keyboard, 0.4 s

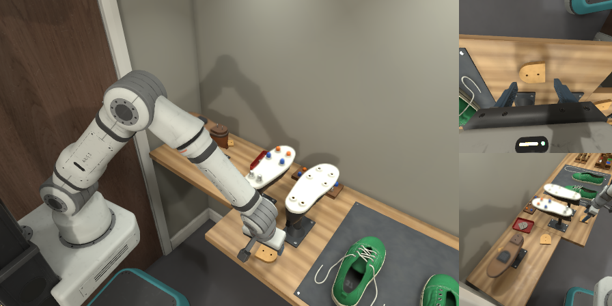R 104 733 514, 18 94 29, -84 -1 54, 76. Camera 778, -1 60 80, 100 1 0

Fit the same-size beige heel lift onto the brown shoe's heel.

> d1 f17 s9
